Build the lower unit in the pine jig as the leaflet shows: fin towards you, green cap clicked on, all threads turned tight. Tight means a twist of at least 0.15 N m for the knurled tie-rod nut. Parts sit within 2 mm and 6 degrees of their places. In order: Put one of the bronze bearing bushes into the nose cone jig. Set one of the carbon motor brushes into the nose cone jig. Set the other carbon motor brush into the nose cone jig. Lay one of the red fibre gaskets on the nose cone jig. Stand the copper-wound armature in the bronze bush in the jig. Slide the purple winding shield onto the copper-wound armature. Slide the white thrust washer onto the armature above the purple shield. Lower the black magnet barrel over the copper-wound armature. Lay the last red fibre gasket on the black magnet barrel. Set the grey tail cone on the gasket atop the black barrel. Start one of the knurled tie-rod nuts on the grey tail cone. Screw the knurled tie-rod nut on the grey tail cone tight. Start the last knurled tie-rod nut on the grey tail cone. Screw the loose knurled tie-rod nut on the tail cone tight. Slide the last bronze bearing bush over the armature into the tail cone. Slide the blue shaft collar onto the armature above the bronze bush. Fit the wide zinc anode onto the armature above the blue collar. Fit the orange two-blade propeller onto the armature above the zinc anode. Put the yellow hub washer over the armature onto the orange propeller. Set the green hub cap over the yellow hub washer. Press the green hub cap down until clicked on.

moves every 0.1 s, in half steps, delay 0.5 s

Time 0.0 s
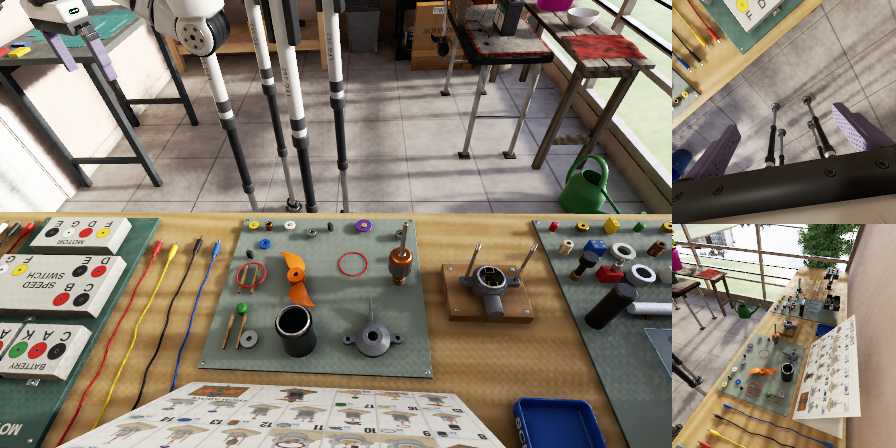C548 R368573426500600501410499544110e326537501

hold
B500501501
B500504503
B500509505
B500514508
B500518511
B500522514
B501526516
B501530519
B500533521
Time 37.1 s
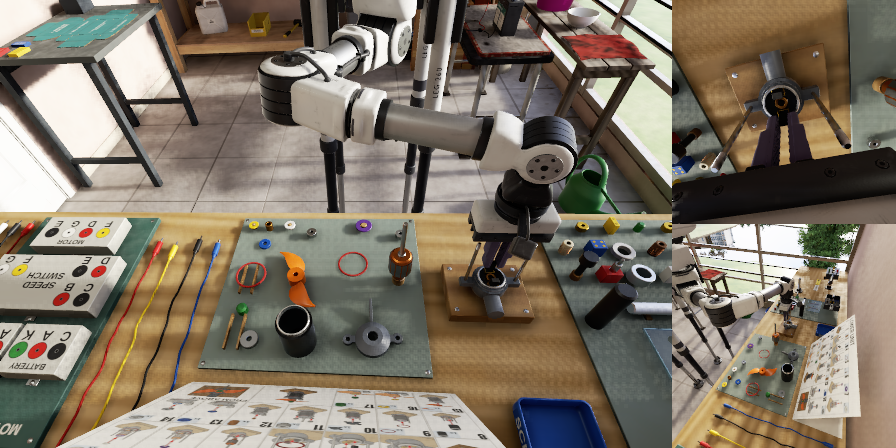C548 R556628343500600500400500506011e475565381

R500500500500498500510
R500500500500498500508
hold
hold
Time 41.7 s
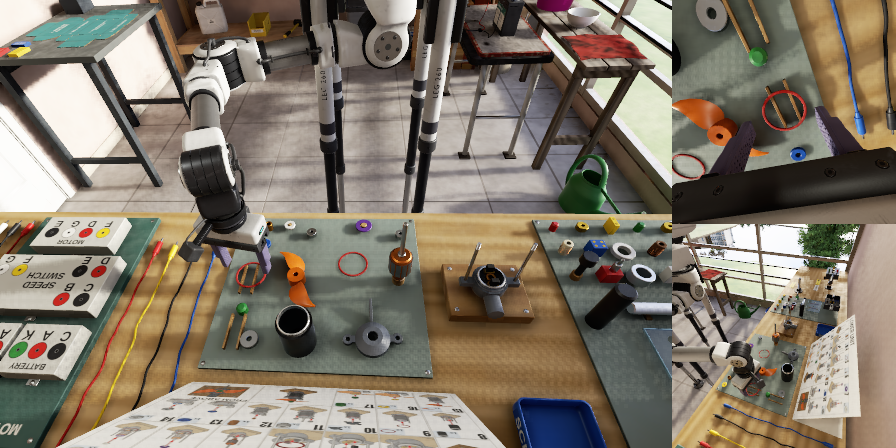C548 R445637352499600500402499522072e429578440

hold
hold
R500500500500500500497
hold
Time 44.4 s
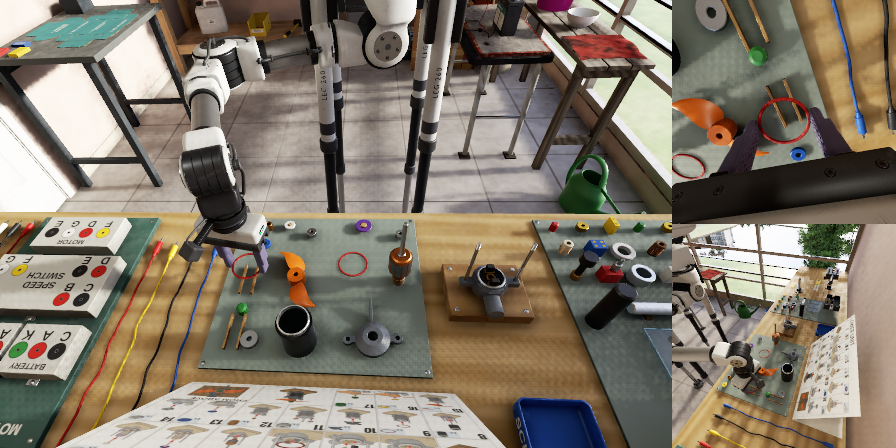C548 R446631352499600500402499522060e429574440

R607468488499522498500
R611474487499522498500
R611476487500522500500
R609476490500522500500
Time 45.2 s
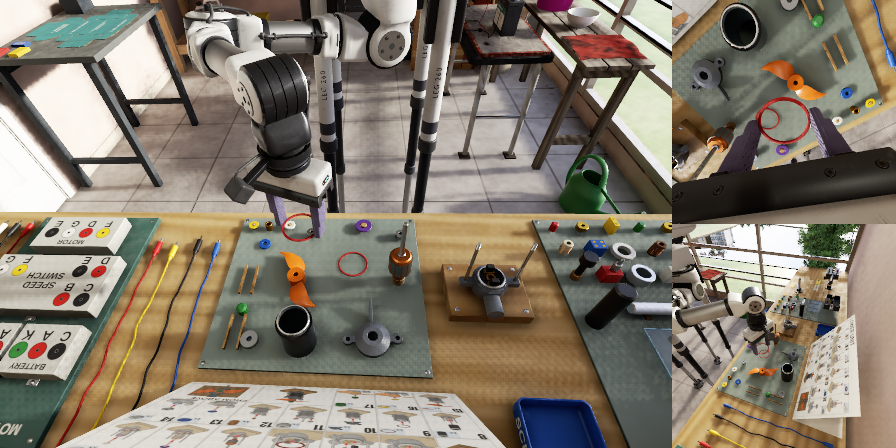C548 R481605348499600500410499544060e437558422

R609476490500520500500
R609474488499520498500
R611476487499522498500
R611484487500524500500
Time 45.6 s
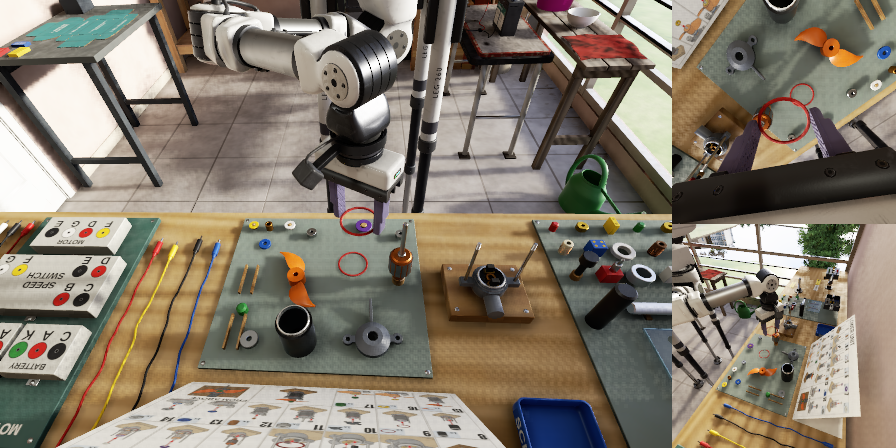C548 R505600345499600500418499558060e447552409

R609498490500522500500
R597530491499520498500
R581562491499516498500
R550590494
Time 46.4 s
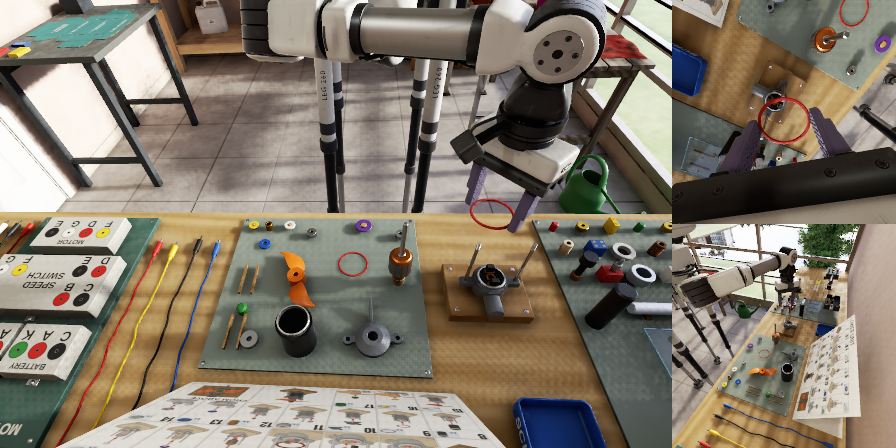C548 R550598340499600501441499581060e476547385

R500560500
R498530501
R499510502
hold
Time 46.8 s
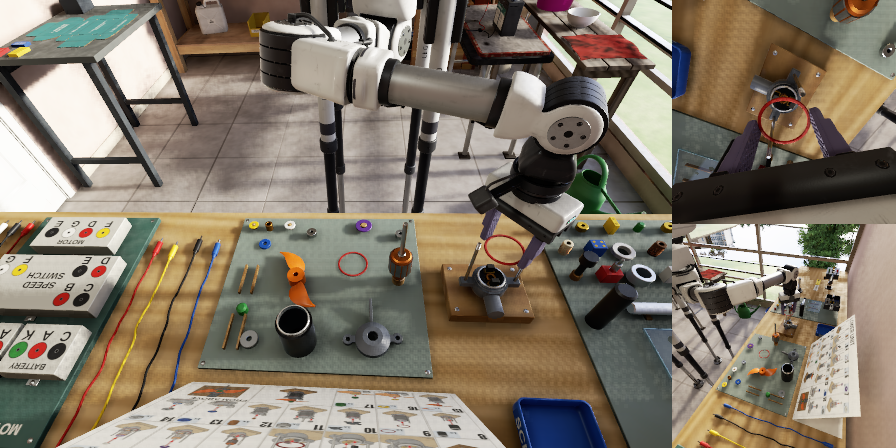C548 R556620339499600501442499582060e477557381

R500500500
hold
R500504500
R500508500
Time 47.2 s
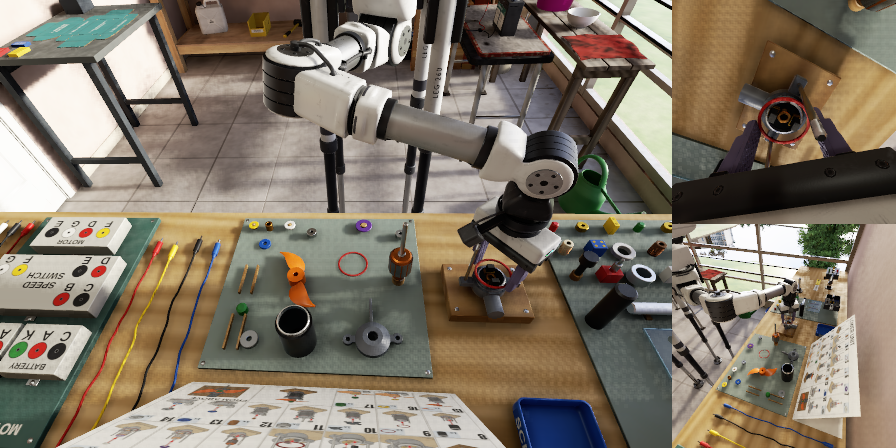C548 R556631339500600500442500582060e477561381

R500510500
R500510500
R500510500
R500510500
R500510500
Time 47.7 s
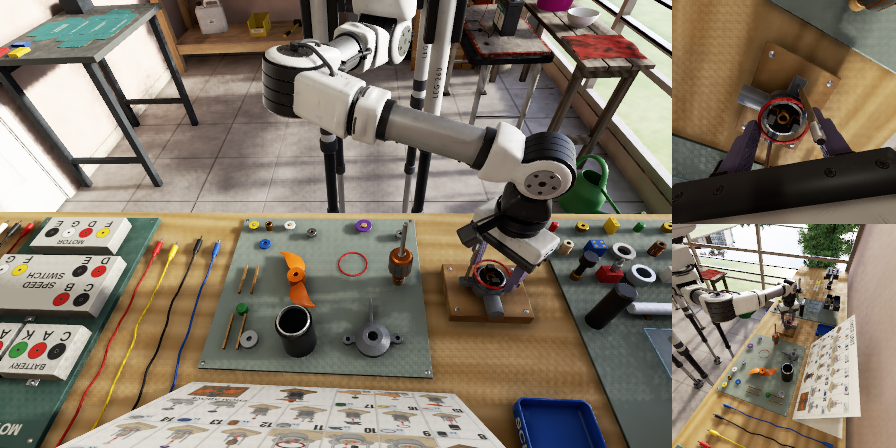C548 R556631339500600500442500582060e477562381

R500510500
R500508500
hold
R500500500
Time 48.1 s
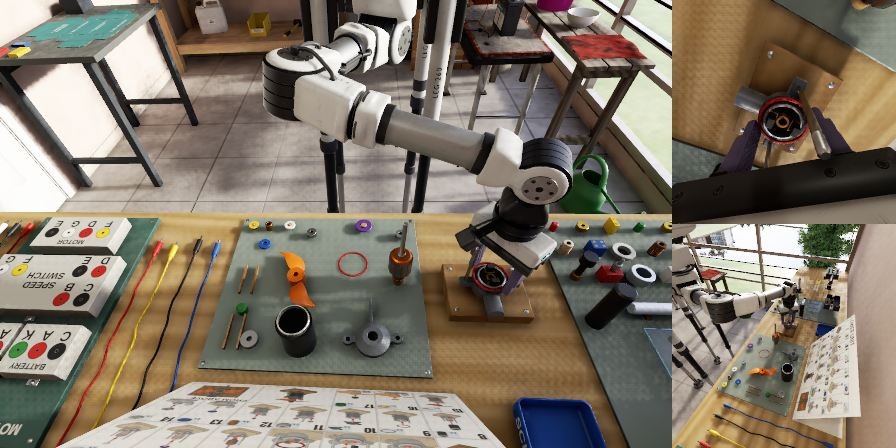C548 R555633339500600500442500582060e477563380

hold
hold
hold
hold
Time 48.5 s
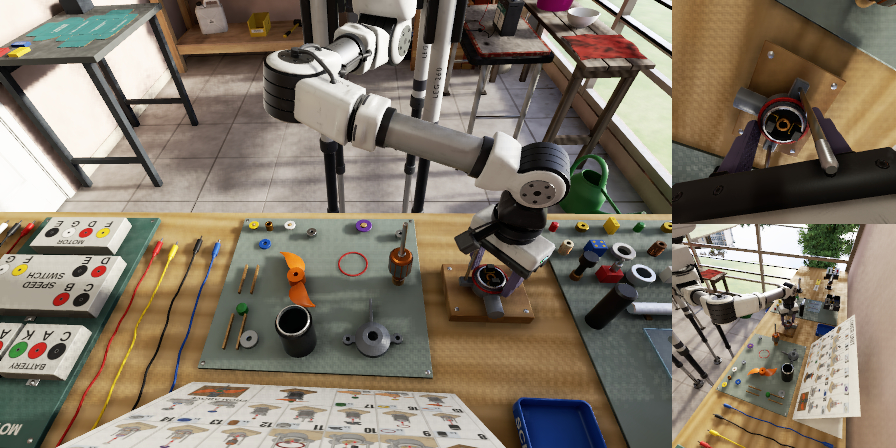C548 R556634339500600500442500582060e477563380

hold
R500500500500500500508
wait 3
R500488500
R500464500
R500436500
R500412500
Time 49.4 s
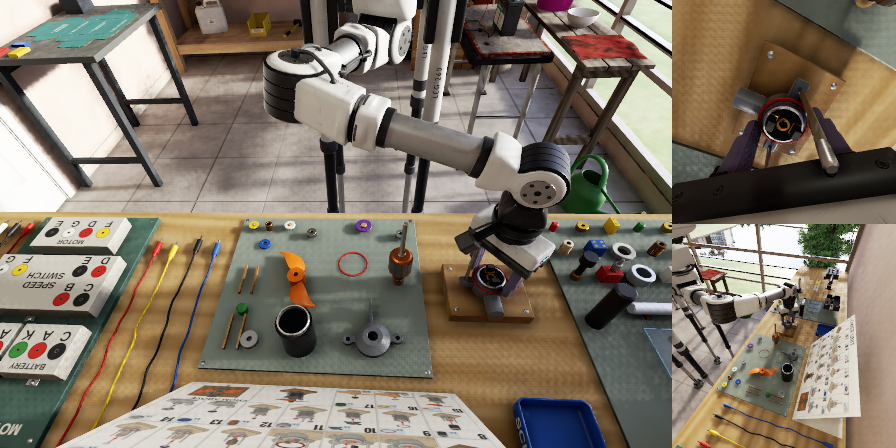C548 R556634339500600500442500582068e477563380

R494398502
R482396503
R460406507
R437422512
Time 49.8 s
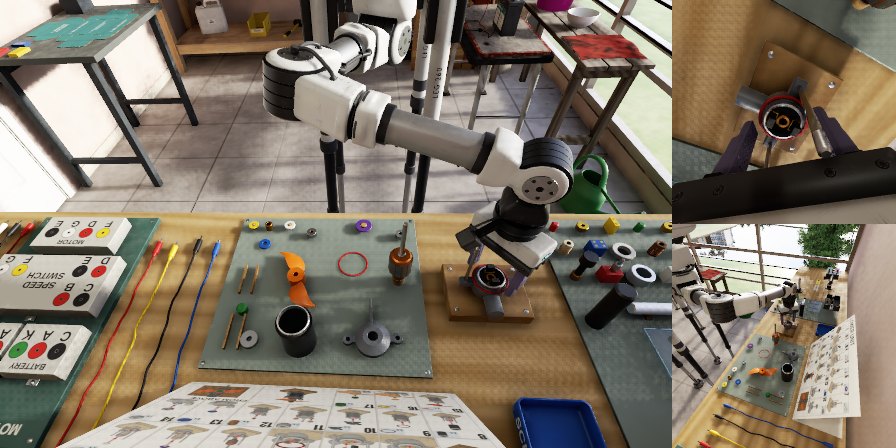C548 R556629339500600500442500582068e477559381

R418444517500498500497
R406470521501496502500
R398492521501496502500
R398504521
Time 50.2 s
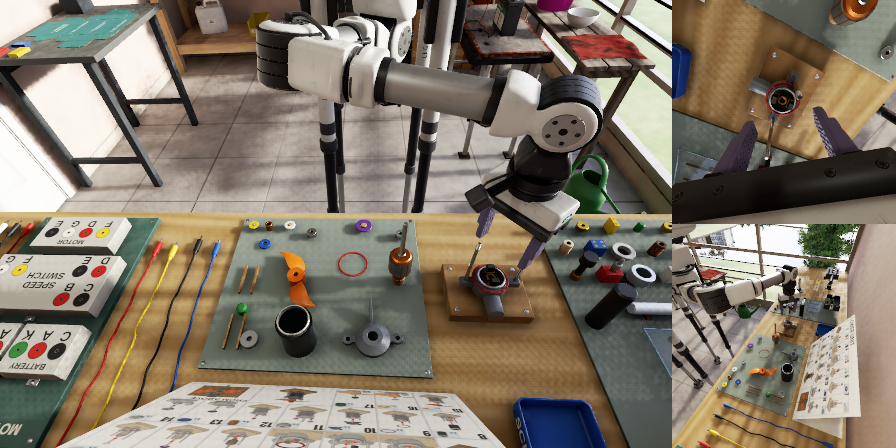C548 R553608340500600500442500582068e474549385

R412512519502498499500
R437518514502498499497
R464516506
R486508502501500502497
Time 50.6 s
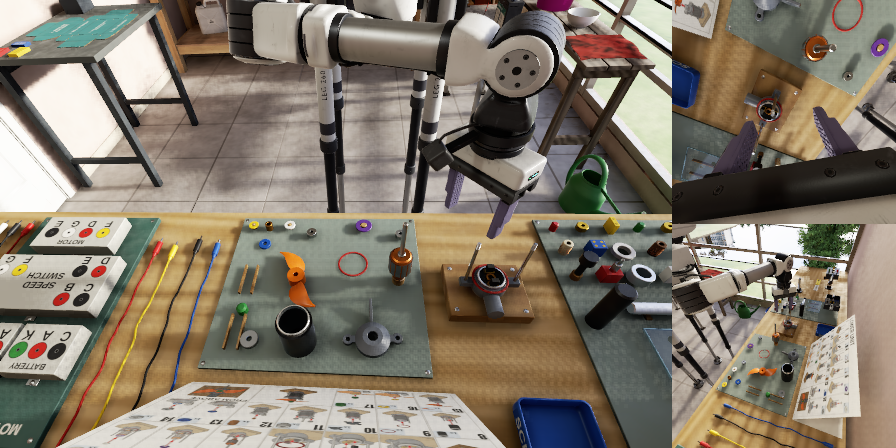C548 R535598344499600500441500580068e460546397

hold
R500500500500500500497
hold
R500500500500500500497
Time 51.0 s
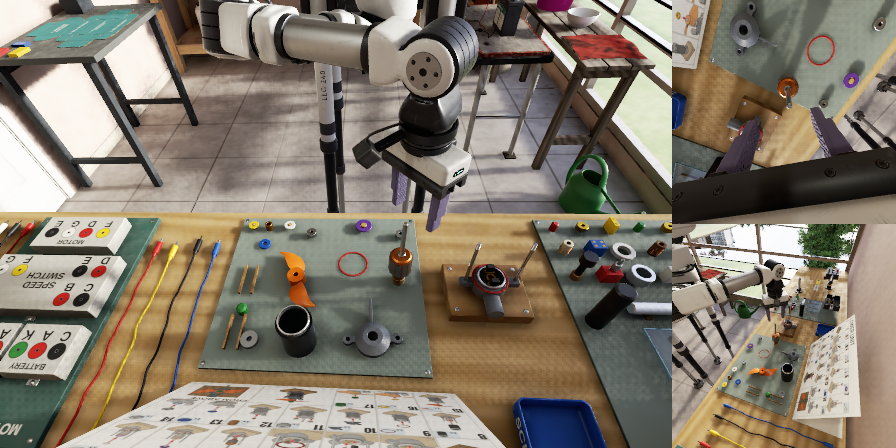C548 R518601347500600501439500580062e450549406

hold
R502500499500500500497
hold
R500500500500500500488
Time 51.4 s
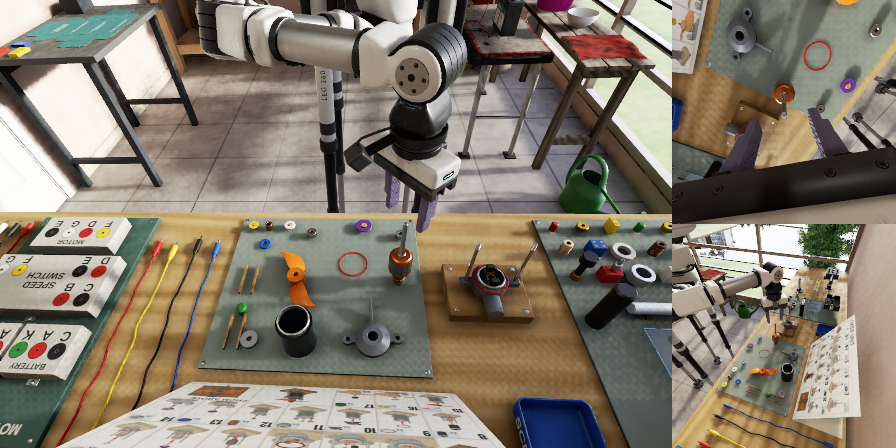C548 R517601347500600501439499580056e450549406

R500510500
R500526500
R500548500
R500566500
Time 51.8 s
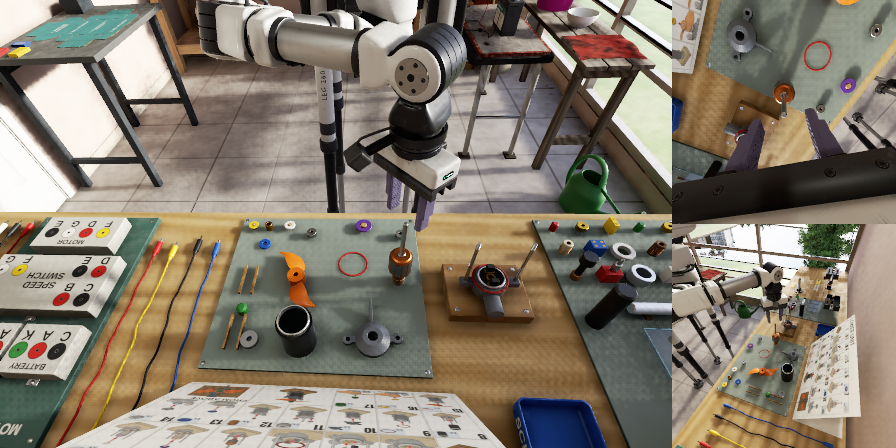C548 R518601347500600501439499580050e450549406

R498568501
R500558500
R500542500
R500528500
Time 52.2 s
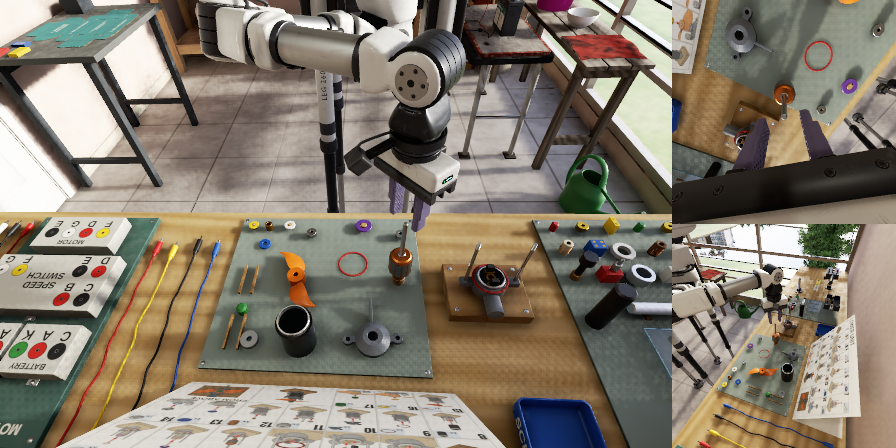C548 R518605347500600501439499580038e450552405

R500516500
R500506500
hold
R500498500500500500462
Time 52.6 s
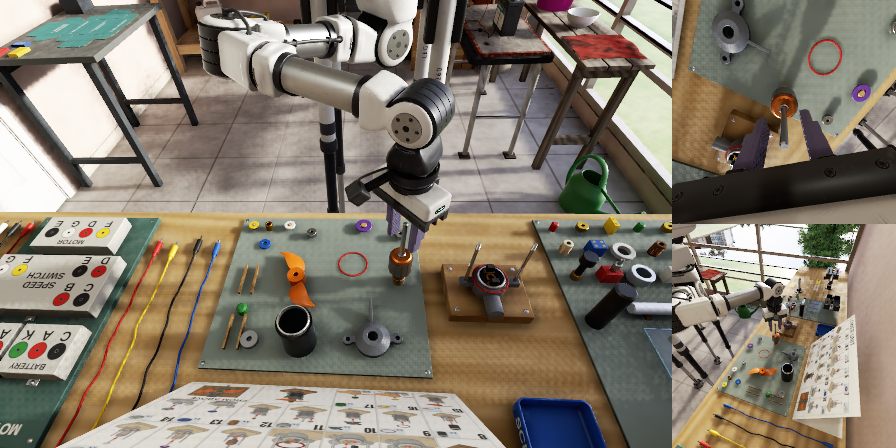C548 R518618347500600501439499580038e449558404

R500500500
hold
hold
hold
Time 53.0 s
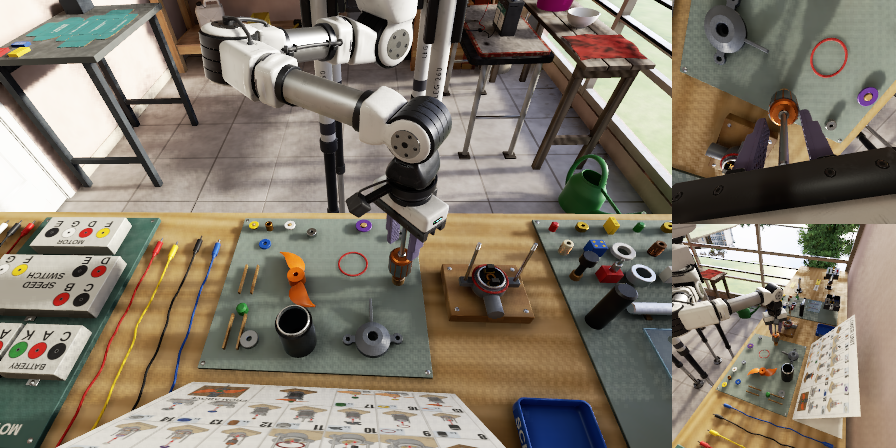C548 R518621347500600501439499580038e448559404

hold
hold
hold
hold
hold
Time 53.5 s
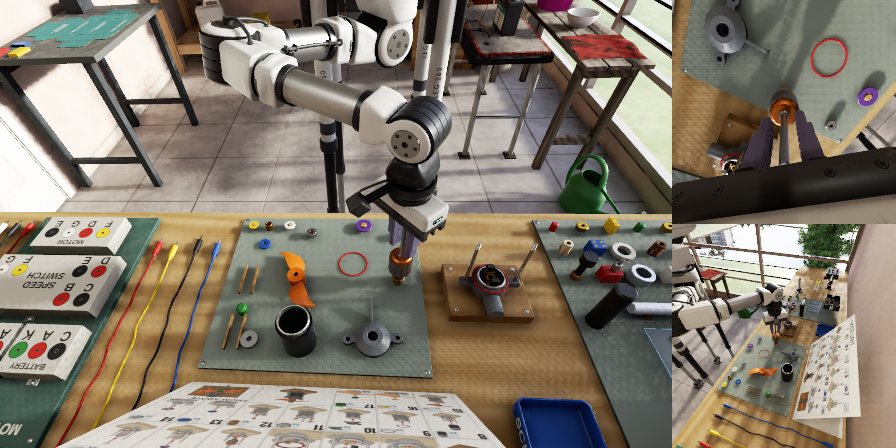C548 R518621347500600501439499579012e448559404

R500476500
R500450500
R502420499
R508398500
R520392496
R533398493
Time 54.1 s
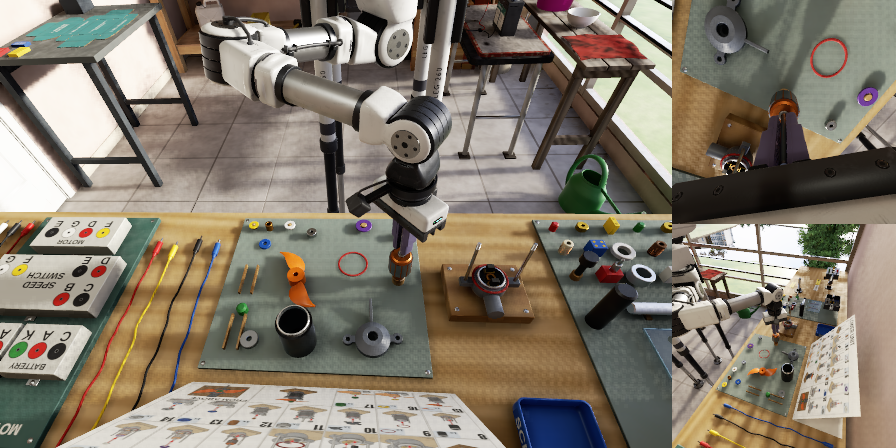C548 R518620347500600501439499579008e448558404

R551408490
R567418487
R580432483
R588448481
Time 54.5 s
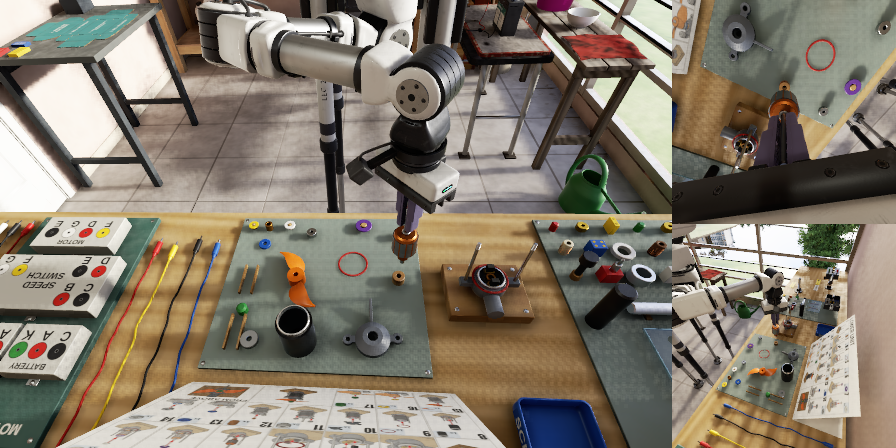C548 R519600347500600501439499580008e451549404

R594470481
R594494481
R579534484
R555570488
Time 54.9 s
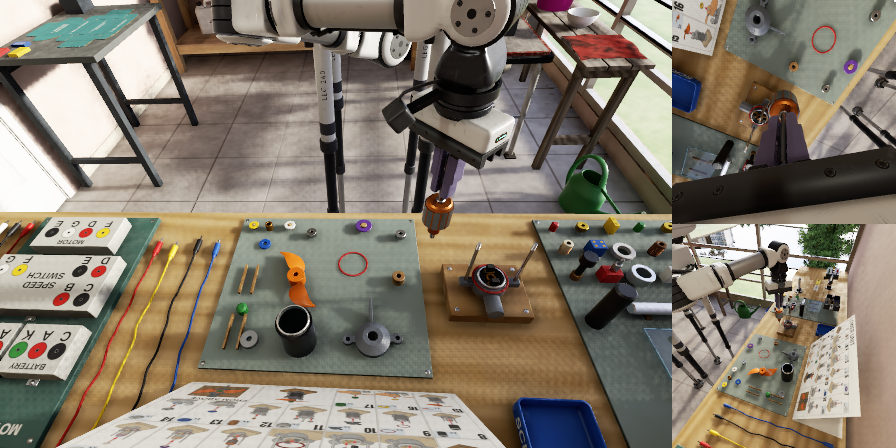C548 R533583344499600501439499580008e463540397

R527592494
R510594497
R502576499
R501552502
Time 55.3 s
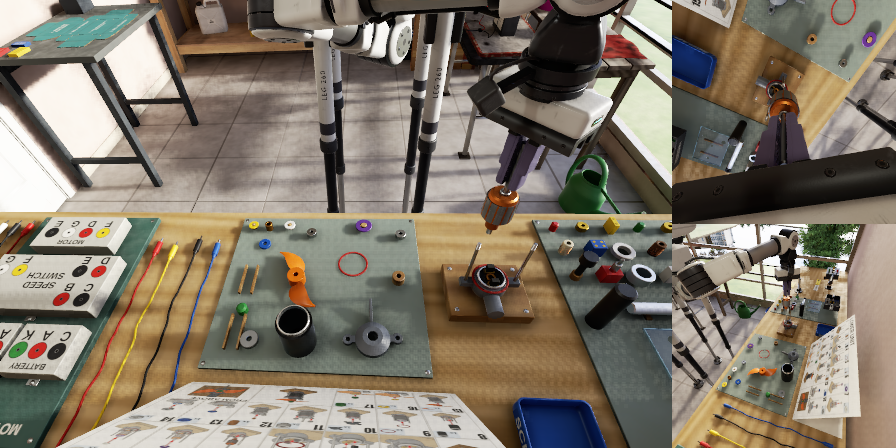C548 R552583340499600501439499579008e478539388

R498524501
R498506501
hold
hold
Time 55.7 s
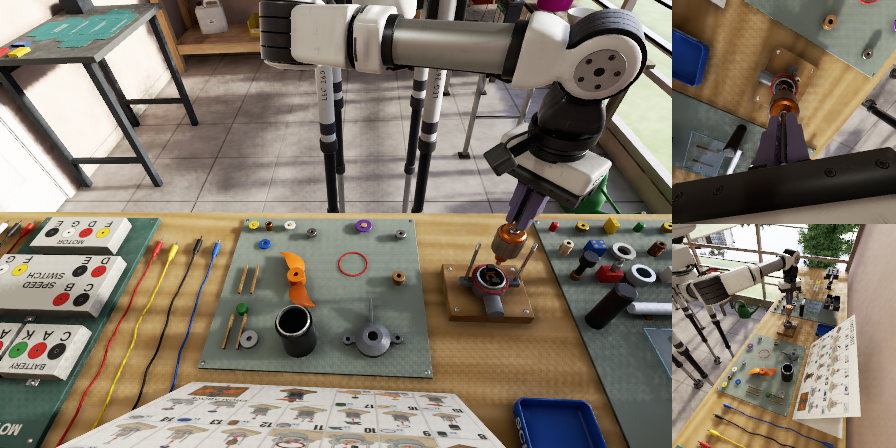C548 R556602339499600501439499579008e479547384

hold
R501498502
R500502500
R499506498
R498506499
R498506501
R500508500
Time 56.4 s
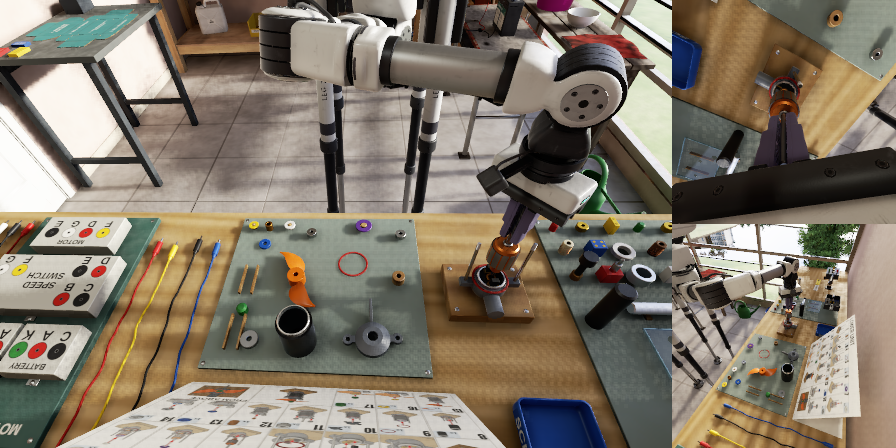C548 R556605339499600501439499580008e478549383

R500508500
R500508500
R501508502
R501508502
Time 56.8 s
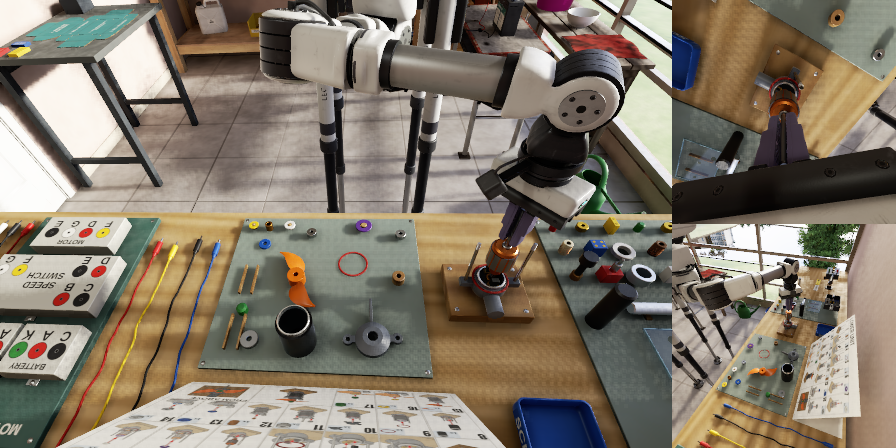C548 R555607339499600501439499579008e478550383

R500508500
R500508500
R500506500
R500496500
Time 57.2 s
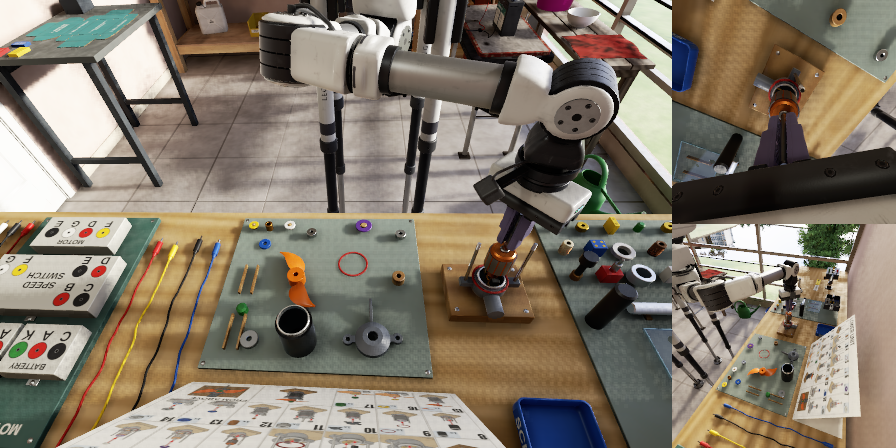C548 R555609339499600501439499580008e478551383

hold
hold
hold
hold
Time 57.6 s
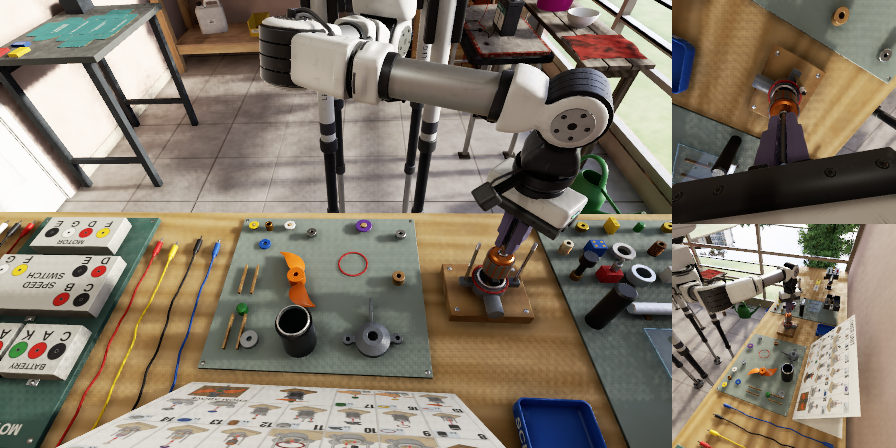C548 R556611339499600501439499580008e478552383

hold
R501498502500500500510
R501500502500500500507
hold
hold
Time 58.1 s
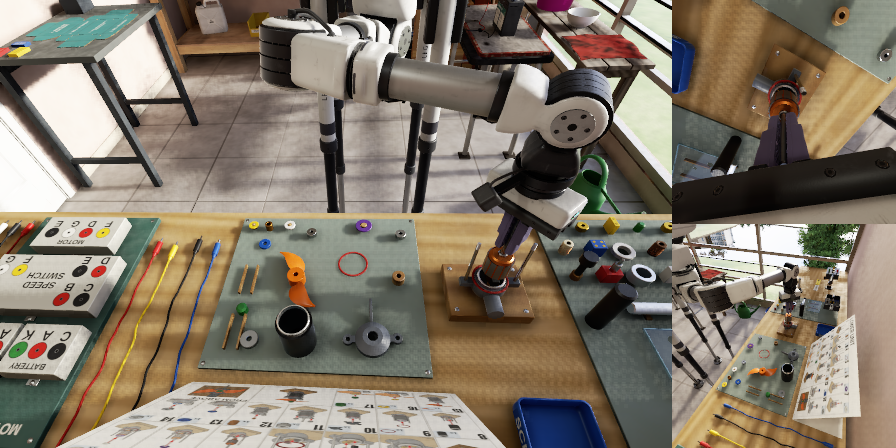C548 R556611339499600501439499580008e478552383

hold
R498486501
R500462500
R500434500
R500412500
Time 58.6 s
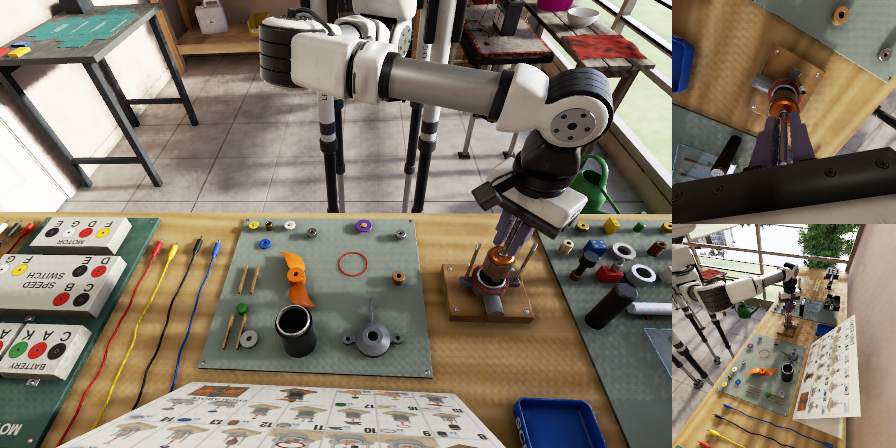C548 R556611339499600501439499580015e478552383

R491402507
R480402518
R459438532
R439490549500498500532
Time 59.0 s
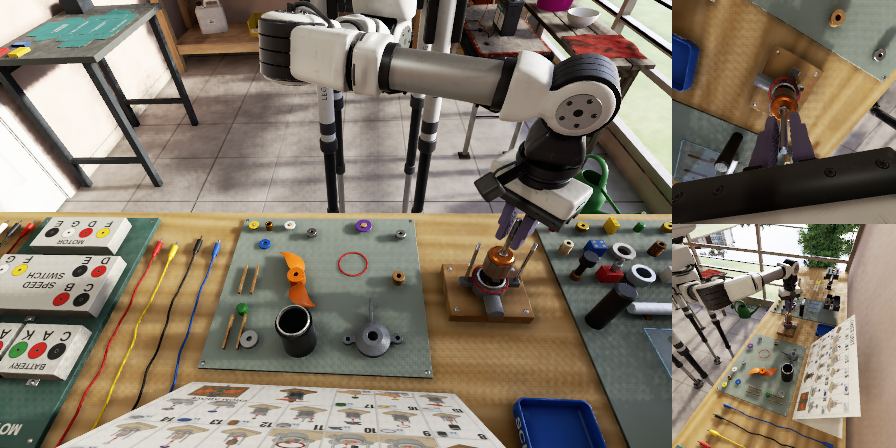C548 R556604339499600501439499579015e478548384

R431534555500496500500
R432558553500496500500
R436568552
R438570551501498502500
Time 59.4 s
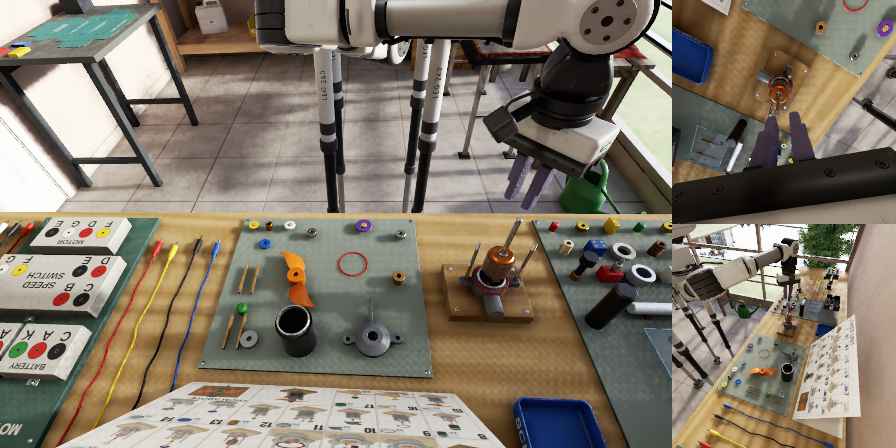C548 R551585343499600500439499579015e476540389

R435570550501496502500
R435570550502496499500
R438570551502498499500
R438570551500498500500
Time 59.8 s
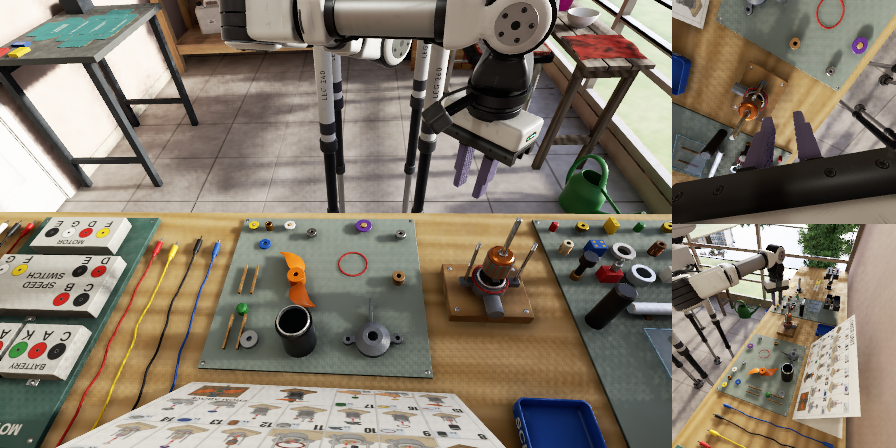C548 R537596354500600500437500578038e459545398

R437568549500496500500
R437568549
R439570549501496502500
R441570548
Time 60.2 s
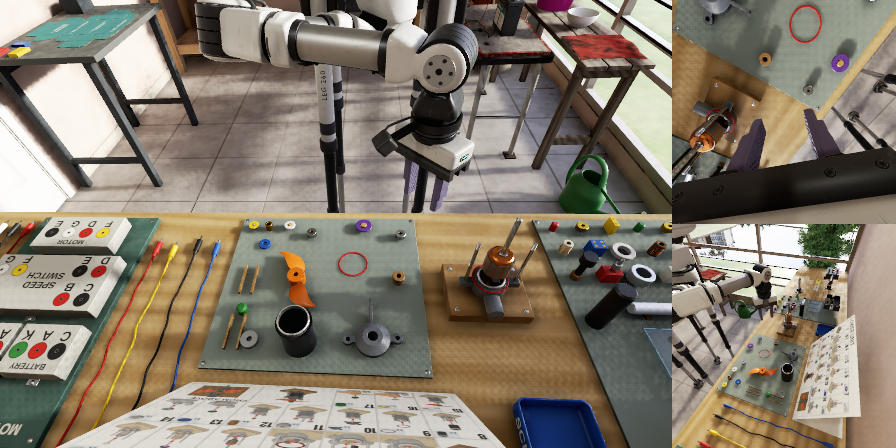C548 R523611365499600500436500577047e446553410

R453562538500498500500
R468550526
R483532513
hold
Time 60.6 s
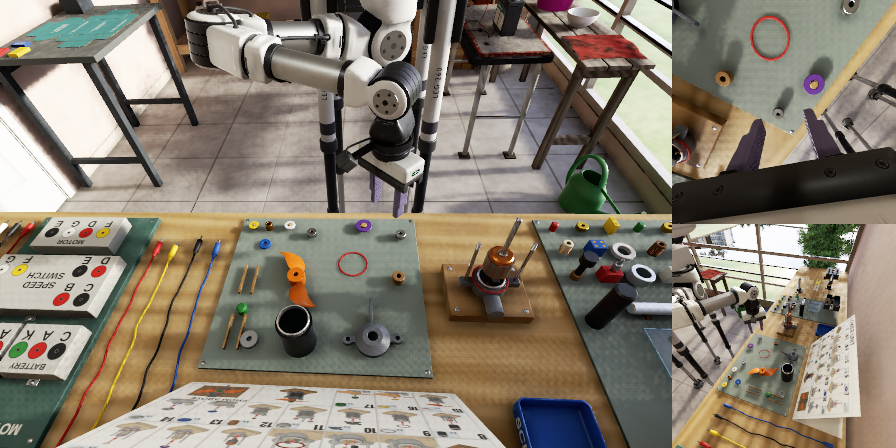C548 R510626376499600500434500575047e435561425

hold
R500502500
R500522500
R500540500
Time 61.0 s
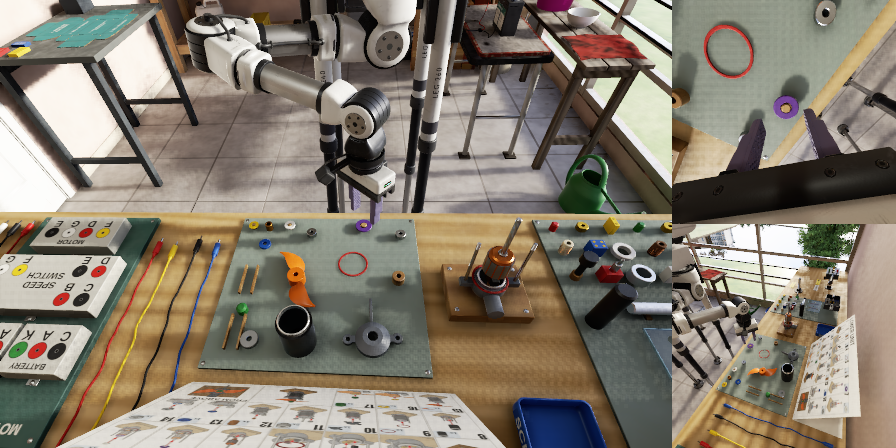C548 R503636382500600500433500574047e431566435

R500540500
R500530500
R500516500
R500506500
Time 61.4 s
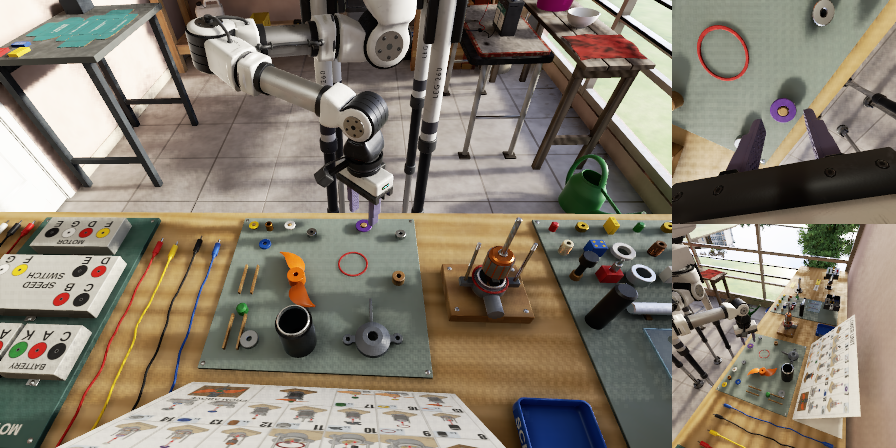C548 R502639382499600500433500574047e431567435

hold
R500500500500500500497
hold
R500500500500500500496
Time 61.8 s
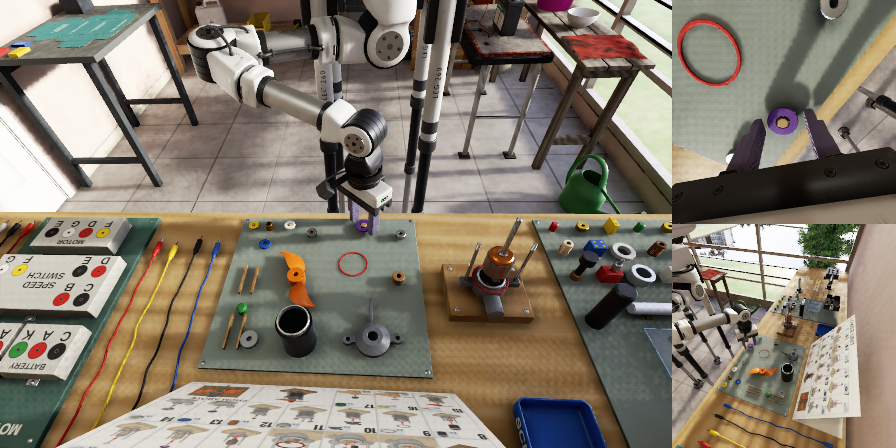C548 R503645382499600500433500574047e431570434

hold
R500500500500500500497
hold
R500500500500500500497
hold
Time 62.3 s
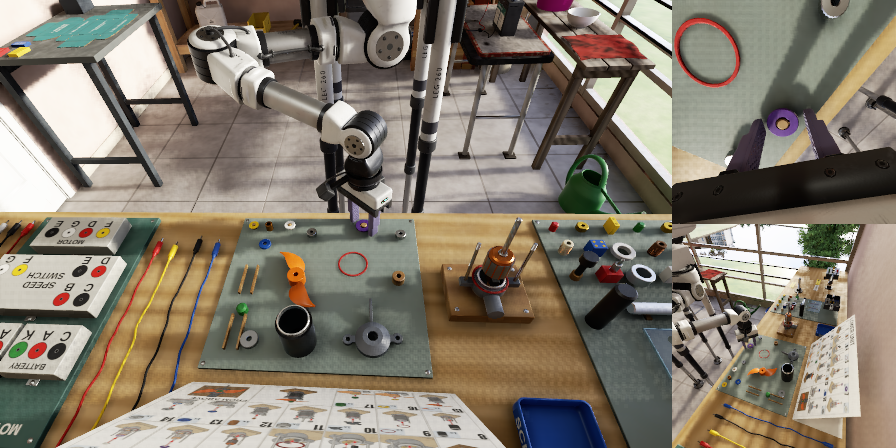C548 R503645382499600500433500574043e431570434

R498500501500500500497
hold
hold
hold
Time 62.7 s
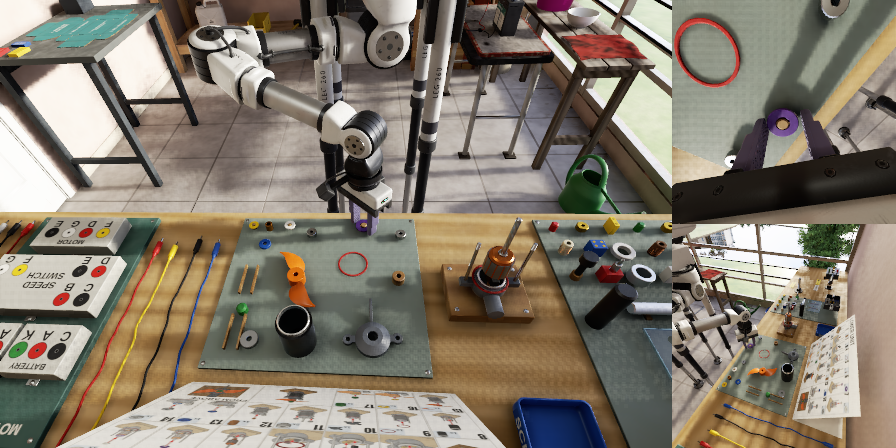C548 R503645382499600500433500574037e431570434

R501474498
R507446494
R522424483
R539414470
